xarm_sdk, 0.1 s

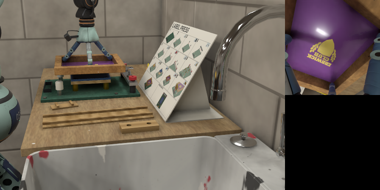R 330 155 101, 0 0 -100, -1 100 0, 142, tips 0 -101 132, 94 53 131, -94 53 132. Base. Camera 266 -1184 391, 20 93 -30, 98 -21 1
arm.set_servo_cartesian([330.2, 154.8, 100.9, -180.0, 0.0, -179.5])
arm.set_gripper_position(850)
arm.move_thumb(0.0, -101.2, 132.0)
arm.move_index(94.2, 53.0, 131.5)
arm.move_middle(-94.0, 52.9, 131.7)
base.move(0.0, 0.0, 0.0)

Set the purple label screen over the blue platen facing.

arm.set_servo_cartesian([331.4, 155.7, 98.9, -179.3, 0.0, -179.5])
arm.move_thumb(0.0, -129.3, 104.0)
arm.move_index(100.1, 67.0, 112.6)
arm.move_middle(-99.1, 67.7, 112.7)
